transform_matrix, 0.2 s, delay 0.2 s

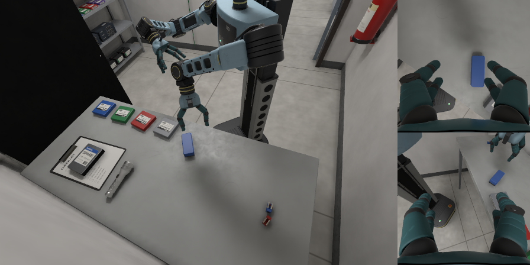R 390 -50 227, -33 70 -63, 87 49 9, 112, tips 19 -66 131, 19 66 131, -19 66 131, -19 -66 131. L 413 318 159, 8 45 -89, 98 -18 0, 82, tips 19 49 131, 19 -49 131, -19 -49 131, -19 49 131. Camera 497 807 753, -11 -59 -80, -93 34 -12
right matrix: -0.367 0.869 -0.332 0.390 0.517 0.487 0.704 -0.050 0.774 0.087 -0.628 0.227; gripper: 0.112; thumb: 0.019 -0.066 0.131; index: 0.019 0.066 0.131; middle: -0.019 0.066 0.131; ring: -0.019 -0.066 0.131
left matrix: 0.161 0.984 0.079 0.413 0.874 -0.179 0.452 0.318 0.459 -0.004 -0.889 0.159; gripper: 0.082; thumb: 0.019 0.049 0.131; index: 0.019 -0.049 0.131; middle: -0.019 -0.049 0.131; ring: -0.019 0.049 0.131

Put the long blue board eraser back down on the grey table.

done
